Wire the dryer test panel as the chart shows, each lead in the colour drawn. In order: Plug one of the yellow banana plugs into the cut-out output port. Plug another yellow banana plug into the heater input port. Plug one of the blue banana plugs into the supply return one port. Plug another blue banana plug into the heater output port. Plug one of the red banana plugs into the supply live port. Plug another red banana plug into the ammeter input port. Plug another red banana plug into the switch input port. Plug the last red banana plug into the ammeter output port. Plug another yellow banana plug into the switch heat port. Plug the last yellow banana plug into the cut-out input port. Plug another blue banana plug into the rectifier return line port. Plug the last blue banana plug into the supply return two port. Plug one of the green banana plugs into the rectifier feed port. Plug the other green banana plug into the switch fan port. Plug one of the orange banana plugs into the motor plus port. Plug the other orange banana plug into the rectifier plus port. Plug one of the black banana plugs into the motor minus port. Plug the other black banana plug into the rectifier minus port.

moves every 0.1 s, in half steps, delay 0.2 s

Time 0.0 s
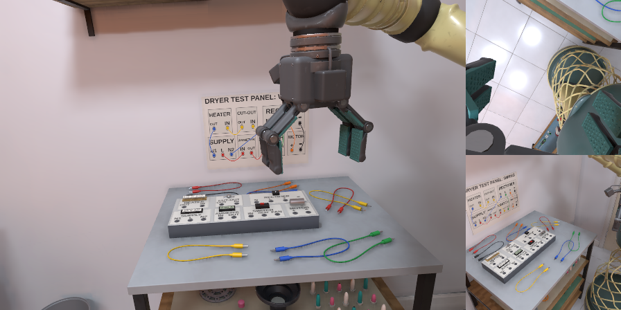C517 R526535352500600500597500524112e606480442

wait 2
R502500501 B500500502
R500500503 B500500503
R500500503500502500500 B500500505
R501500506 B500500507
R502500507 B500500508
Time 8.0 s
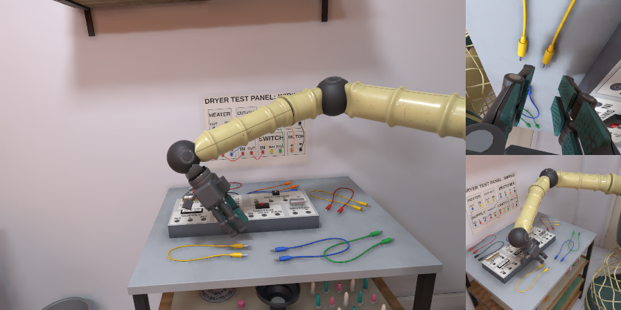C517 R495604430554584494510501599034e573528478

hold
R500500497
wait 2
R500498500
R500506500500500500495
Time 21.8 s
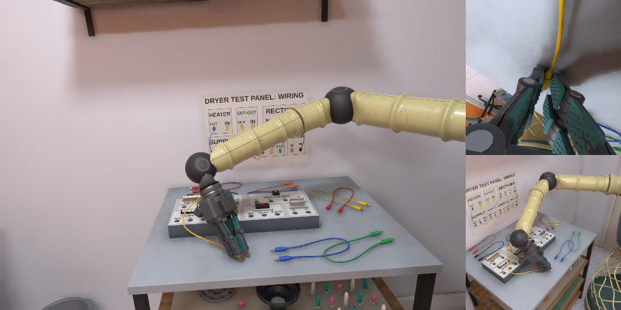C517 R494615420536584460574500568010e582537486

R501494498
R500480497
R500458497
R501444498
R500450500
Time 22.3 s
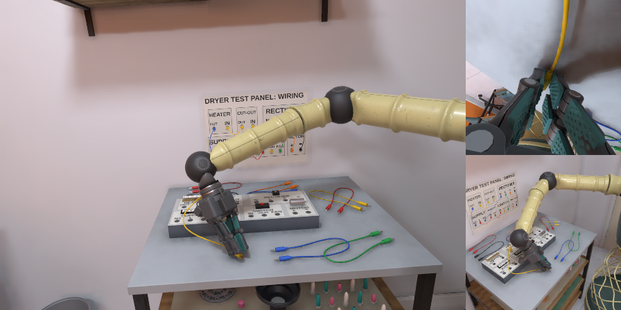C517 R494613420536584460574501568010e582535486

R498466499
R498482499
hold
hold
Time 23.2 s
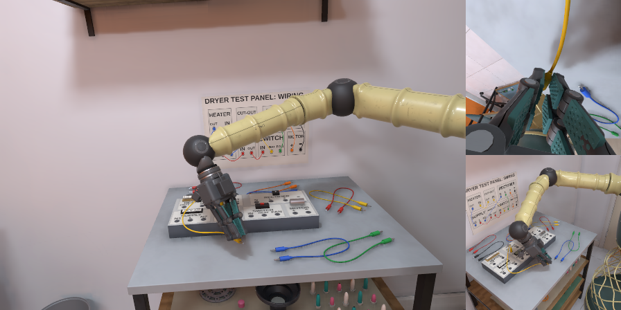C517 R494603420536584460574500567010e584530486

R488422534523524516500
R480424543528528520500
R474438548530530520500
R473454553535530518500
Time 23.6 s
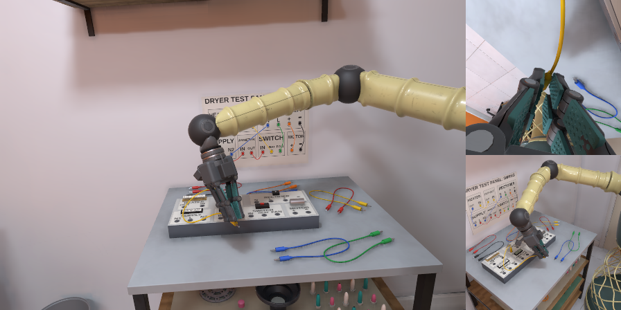C517 R492588426522592468583500556010e591515488

R471468554536532516500e514426483
R469480557536532513500e503432477
R466488560537530512500
R461494564538530510500
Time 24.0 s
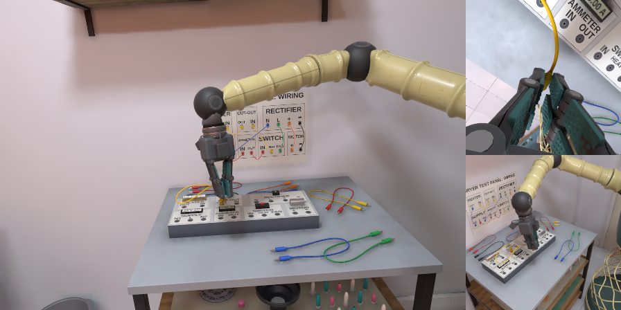C517 R486579438504599489594500535010e594499485

R460496562539532509500
R461500561539532506500
R462508559539532503500
R463518558540532502500
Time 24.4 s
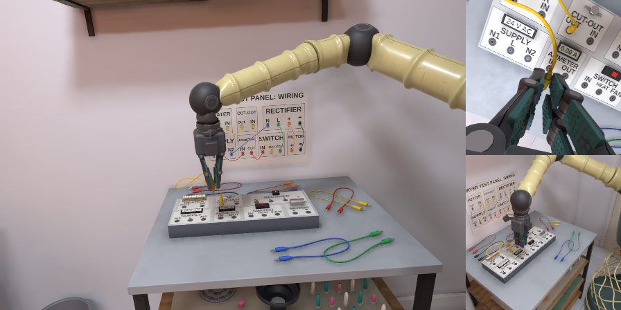C517 R478578452498599516599500512010e589490477

R464528553540530499500
R469552542538528497500
R476574532535526495500
R484576526525518495500
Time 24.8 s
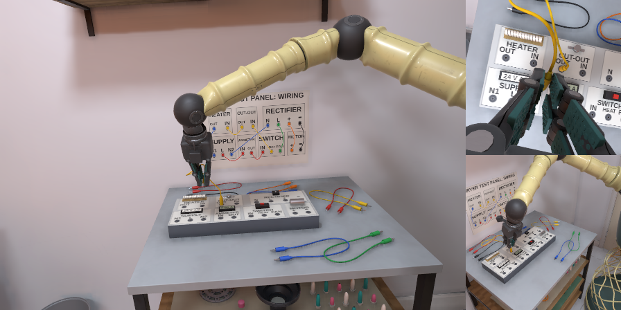C517 R470582464505590542599500488010e575490465

R494562521515510497500
R500544516
R502532510
R499518504500500500500
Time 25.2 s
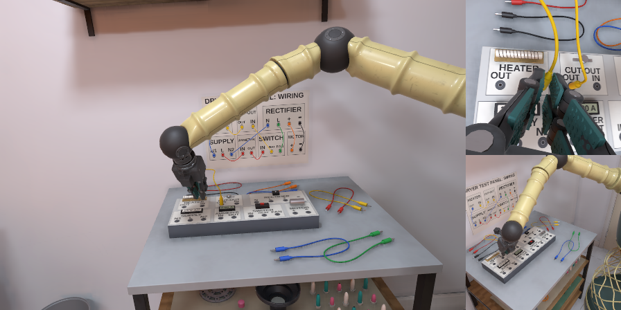C517 R468597470513582555597500476010e566498460

hold
hold
hold
hold
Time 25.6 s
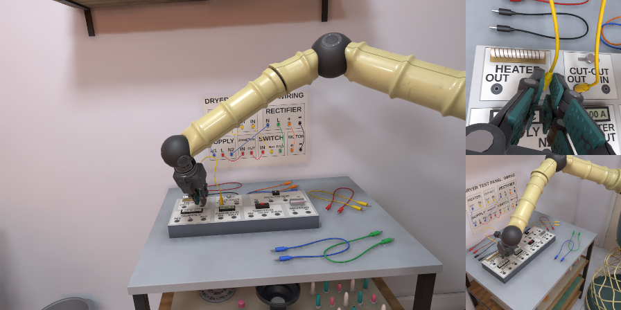C517 R467600470513582555597500476010e565499460

hold
hold
R502500501
hold
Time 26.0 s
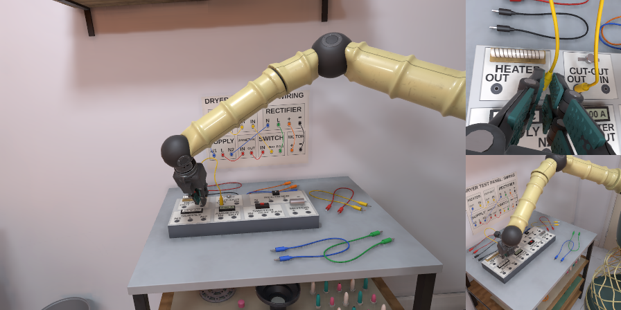C517 R467600470513582555597500476010e565499460

hold
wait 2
R496504502
R495508503
R496508505
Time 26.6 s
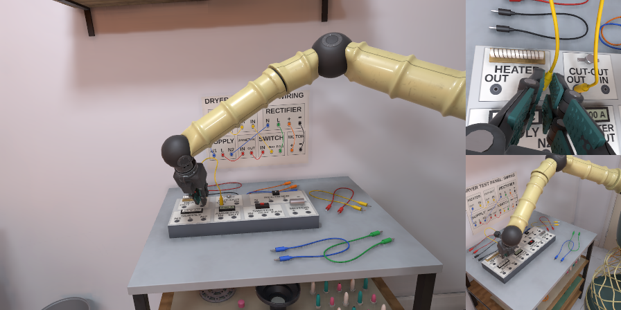C517 R468600471513582555597500476010e565499460

R502506504
R503504503
R502504501
R499504502
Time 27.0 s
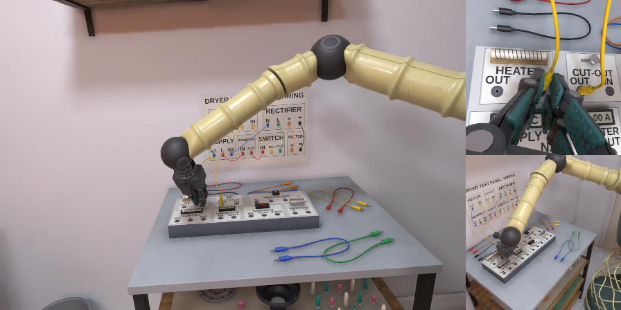C517 R467602472513582555597500476010e565500461

R498504499
hold
hold
hold
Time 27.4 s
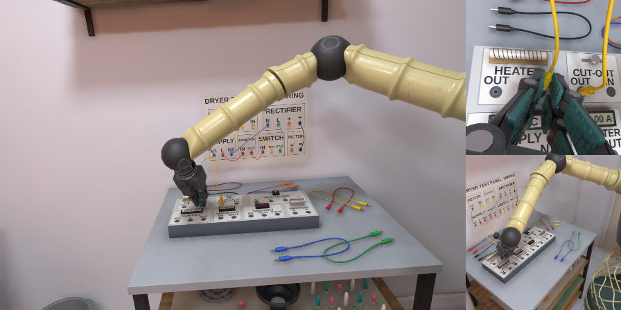C517 R467602472513582556597500476010e565501460

R498498496486500504500
R498496493474500507500
R498494493468500508500
R496494492468500508500
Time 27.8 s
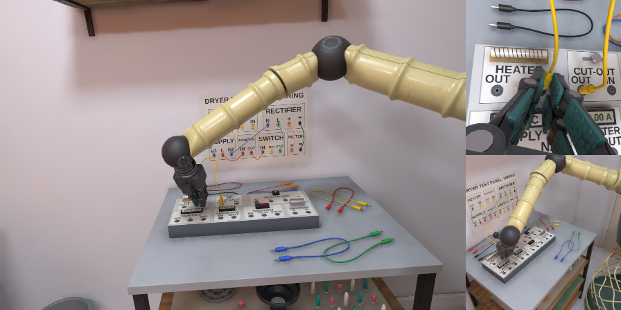C517 R467602471511587548597501476010e568501464

R495494491468500508500
R496494492468500508500
R498494493468500508500
R497494495468500508500
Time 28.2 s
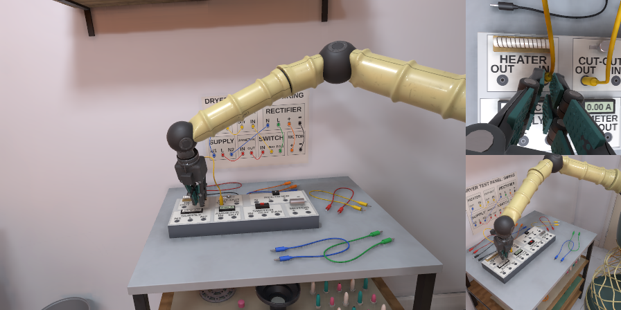C517 R466600470507596527597500476010e574505473

R498496499468500508500
R500496500470500509500
R500496500470500509500
R502496501470500509500
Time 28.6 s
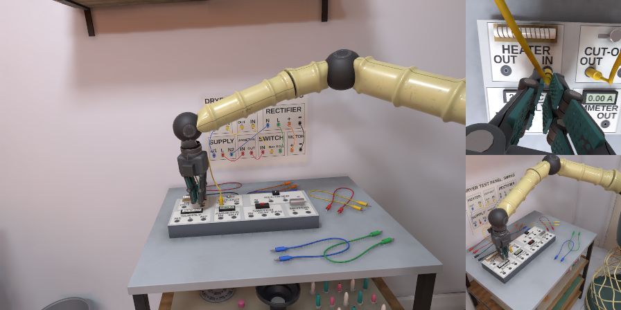C517 R466599469501600504597500476010e581511480

R502504501481500505500
R500512500
R498514499
R498514499
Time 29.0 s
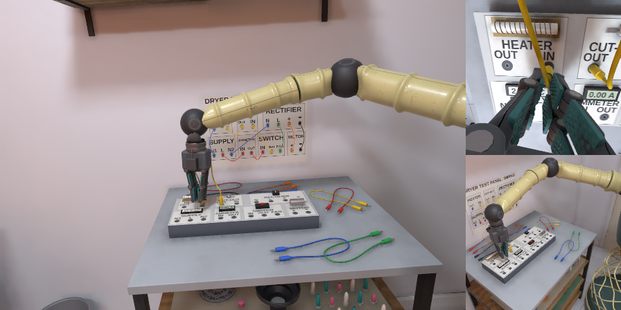C517 R466600470497599490597500476010e585517485

R500518500
R500522500
hold
hold
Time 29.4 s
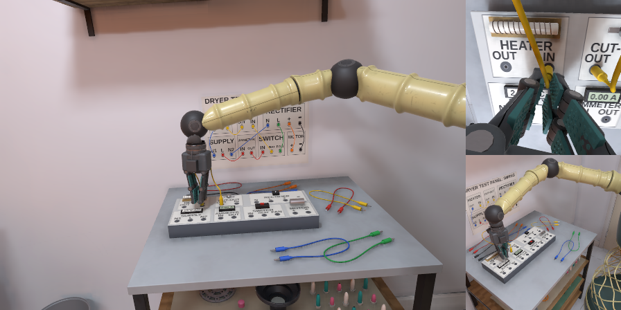C517 R466601470497600491597501476010e584517485

R498512499
hold
hold
R498506499
R500502500497500500515
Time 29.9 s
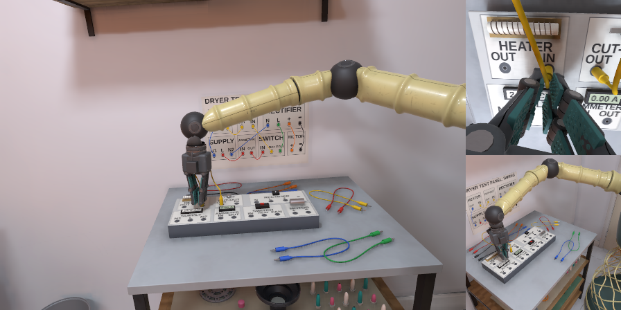C517 R466601470497600491597500476010e584518485

hold
R500502497500500500500
R500502497
hold
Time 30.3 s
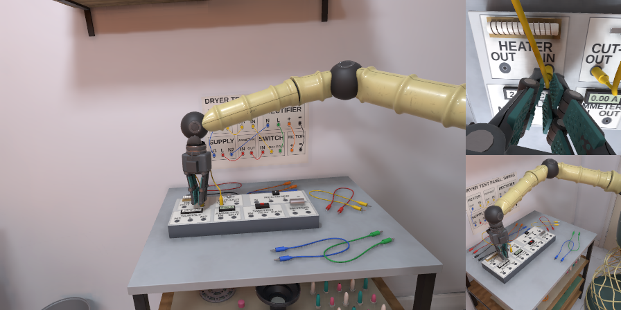C517 R466601470497599489597500476010e585518485

hold
R500496500
R500478500
R504452498500502500505
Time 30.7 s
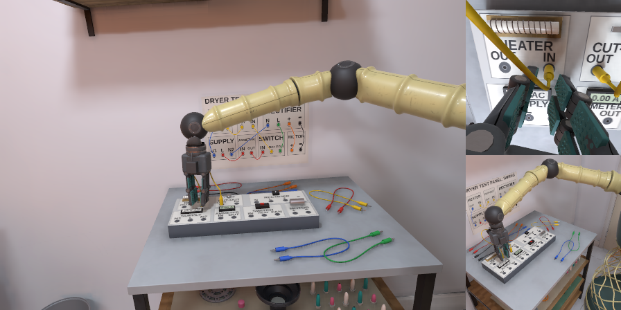C517 R466602470497599490597500476025e584518485

R515420491496510502500
R529400480492520504508
R555412457486534504500
R576438435482544506500
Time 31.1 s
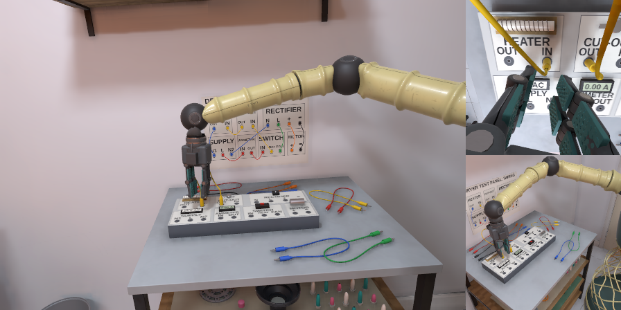C517 R468589468496599488596501471032e590510486

R589468425482550509500
R596488423482550509500e609460534
R598498420483550512500
R601502417484550513500
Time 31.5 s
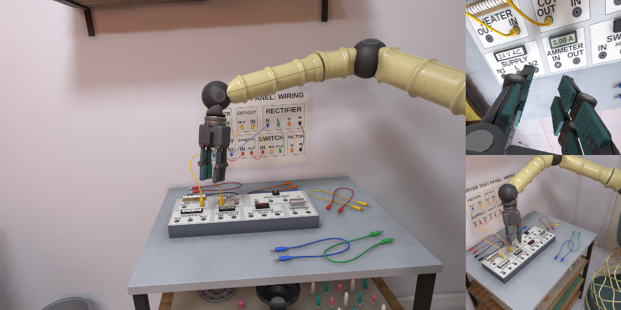C517 R484578455484597481581501441033e612500494

R601504417486548514500
R596510420486548514500
R579526435489542514500
R563544448491536514500
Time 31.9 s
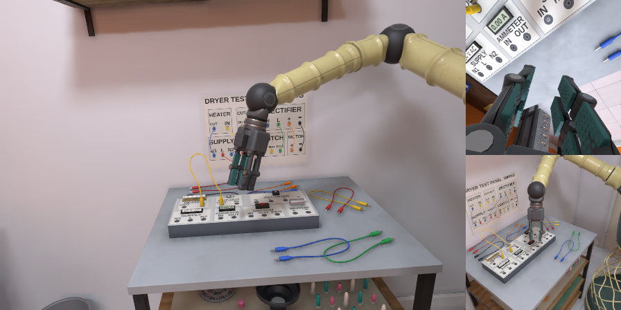C517 R506578438466592480554502416033e632490496

R554556456493532512500e512484494
R547570461494528511500e493514505
R539586468495526509500e479548519
R527578476497522507500e480566525
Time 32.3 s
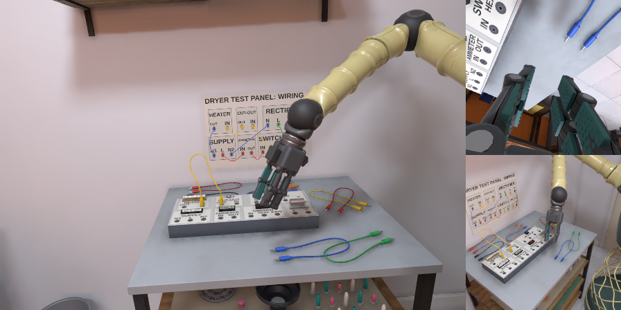C517 R519588427452587486529501404033e636486495

R520556485498516506500
R512530492500510503500
hold
R500502497500500500500
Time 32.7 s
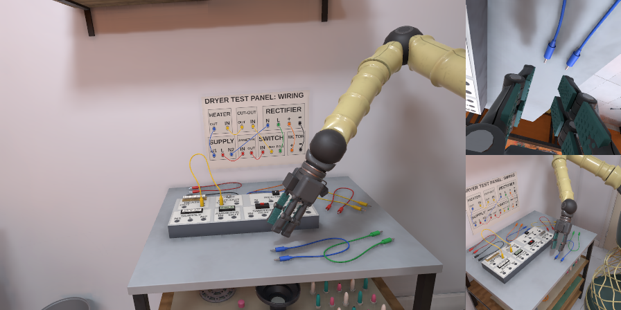C517 R525603422446584492515500401033e633498500

hold
R500500500500500500496
R499510502
R497524503500500500492
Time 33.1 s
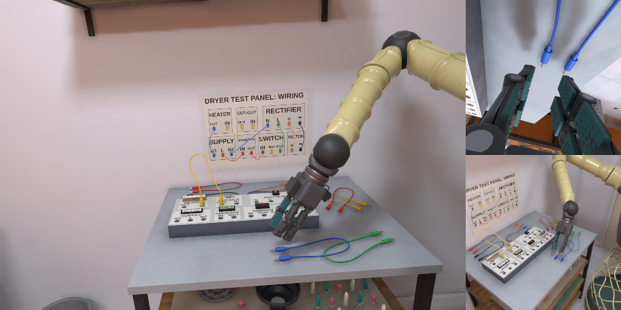C517 R525603422446584493514500401033e633499500

R498536506
R498542506500502500500
R499536504
R499528502
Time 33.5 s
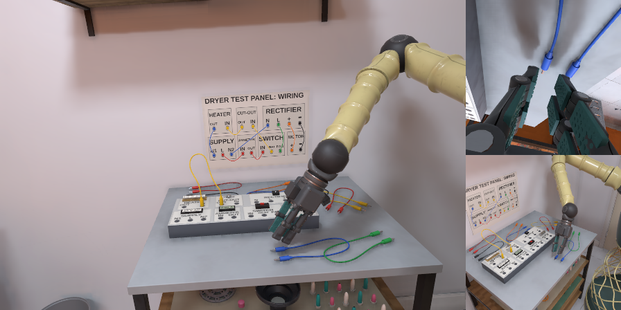C517 R525609423446584493514500401024e630504502

R500520500
R500518500
R500512500
hold
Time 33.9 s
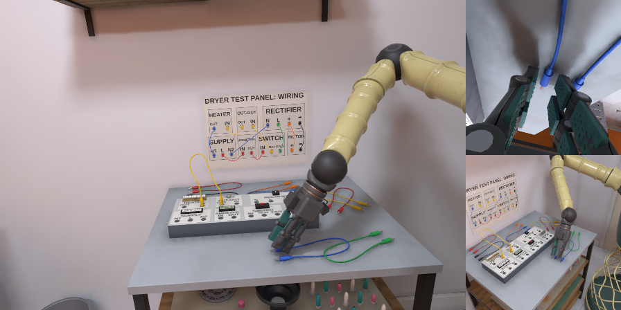C517 R524615423446584493513500401024e629509502

R500508500500500500490
R500508500500500500490
R499508502500500500490
R497508500500500500492
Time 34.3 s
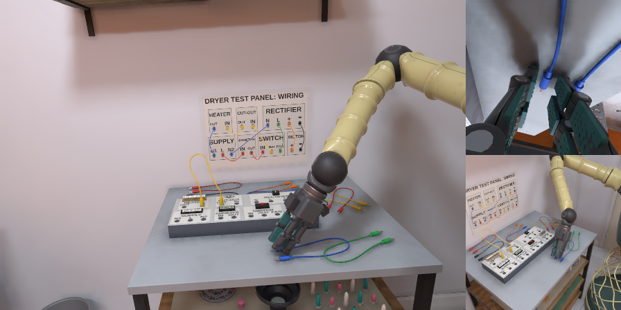C517 R525615423446584493513500401017e629509503

R497508500501500498485
hold
R498502499
R500490500
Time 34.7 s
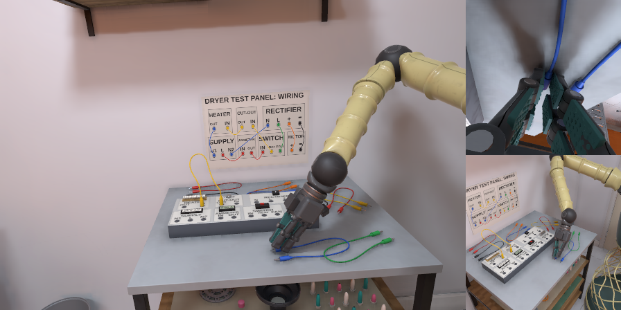C517 R524615423446584493513500401010e629508502

R500474500
R501456498
R500448497
R500454497
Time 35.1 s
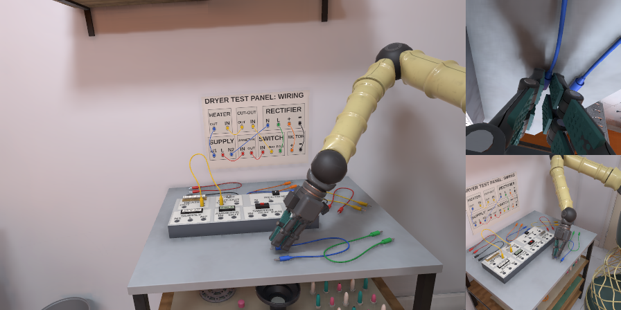C517 R524612423446584493513500401010e630504501

R498468499
hold
hold
hold
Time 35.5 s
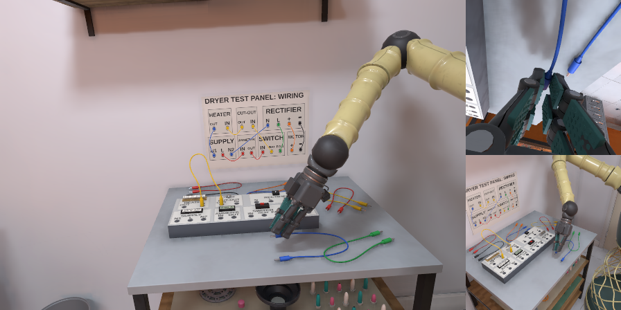C517 R524603423446584493513501401010e632497499

hold
R508480496500494497500
R517456495501486493500e525446485
R528430494502478488500e540416470
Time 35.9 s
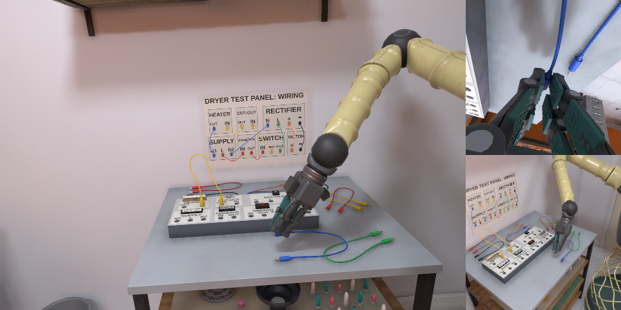C517 R525603423446584493514500401010e633496499

R535414492504470485500e550408464
R539400490505466484500e559424468
R540394489507464482500e562454481
R534386487508460481500e550474489
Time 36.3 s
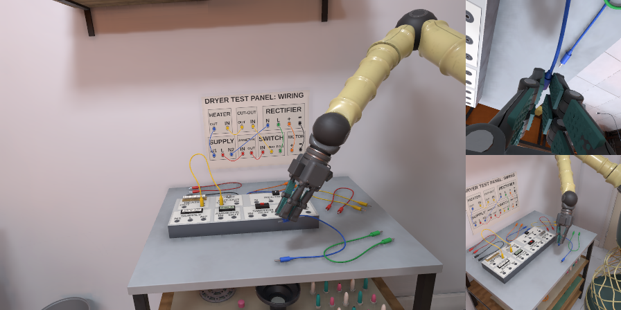C517 R531587422455588486531501405010e644479493

R526382480509456479500
R509378474511456480500
R488380467512456482500
R469384465514458483500
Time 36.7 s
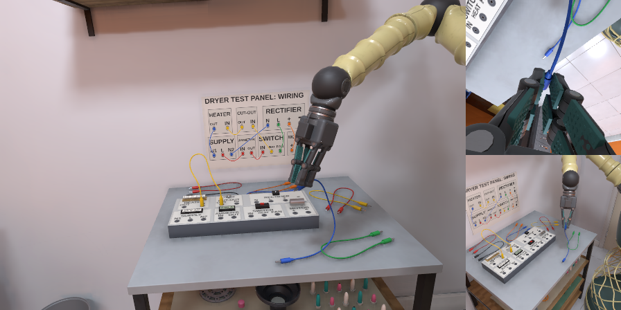C517 R538562419472594481558501418010e651473490

R455390463515458484500
R445400460517458485500
R436414458517456488500
R423444461519454490500
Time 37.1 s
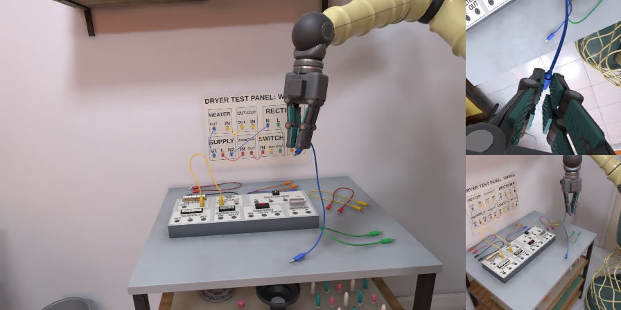C517 R531538411489598486580501440010e636463481

R413484468520454491500
R408528477522456492500
R409562482522456495500
R410582486523458498500
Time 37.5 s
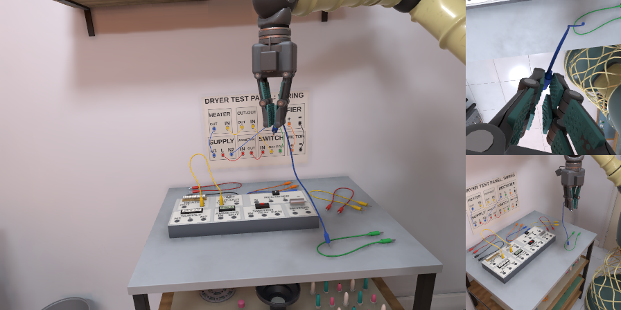C517 R514529404499600498595500470010e612460469

R412588488520460501500
R415588493520458504500
R418586503522456505500
R420582522523456506500
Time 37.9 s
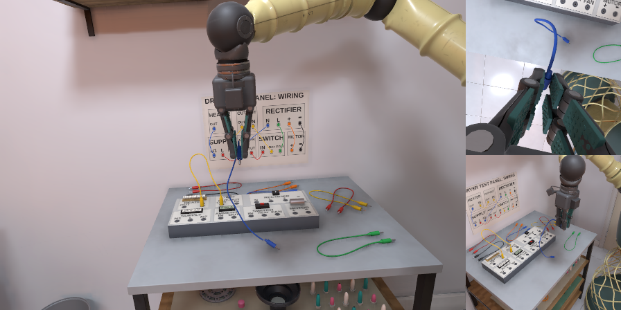C517 R495546402501599513600499501010e590468461

R419578545523454506500
R426564569521454509500
R433550585521454512500
R441542599520456514500
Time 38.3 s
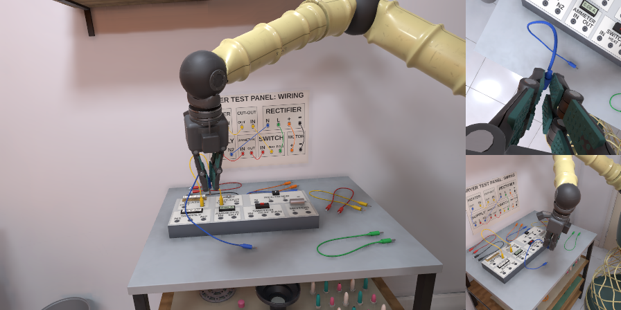C517 R478563408491596527594499534010e578476459

R441540604520456514500
R445546605517458514500
R451552602516458515500
R461566587514462514500
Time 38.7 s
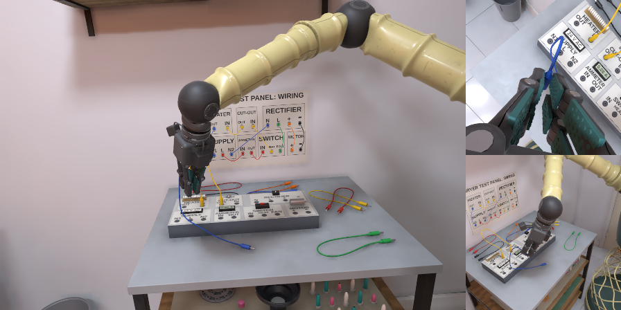C517 R465573429473590534578500562010e581484466

R470582566511468514500
R476586542508476512500
R481574526505486507500
R484556513503492503500
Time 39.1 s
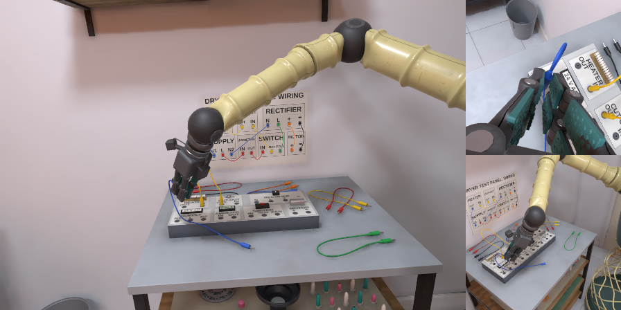C517 R457588446456584533560500580010e582494474

R487542507
R491524505
hold
R500500500
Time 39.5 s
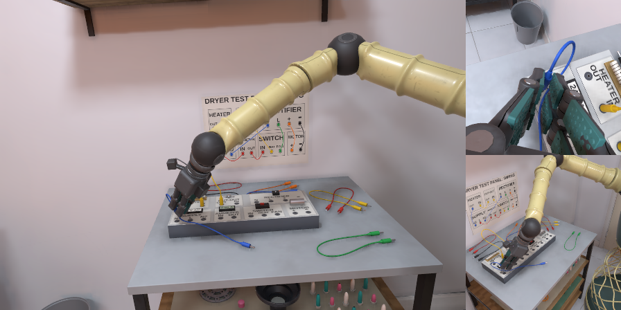C517 R453599449453582532556500583010e580500475

hold
hold
R499504502
R496510502
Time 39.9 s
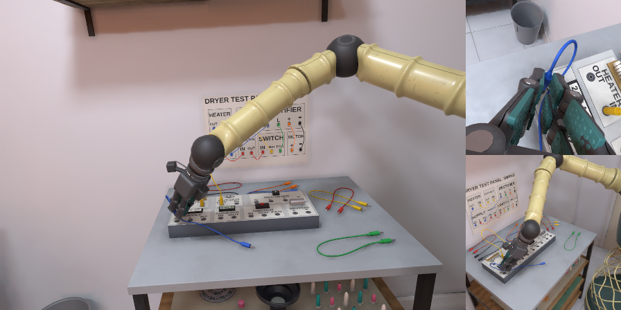C517 R453600449453582532556500583010e580500475

R496512502
R496510502
R496506502
R499504502
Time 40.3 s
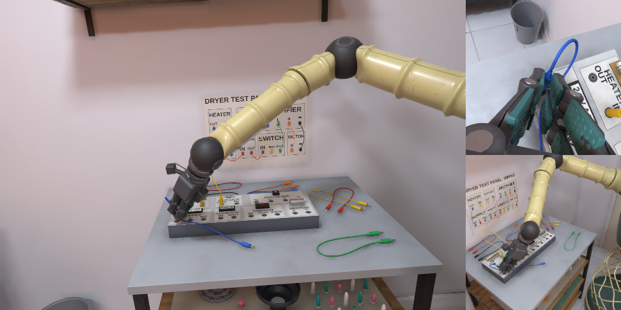C517 R452602450453582532556500583010e579502475

R500504500
R501506498
R501508498
hold
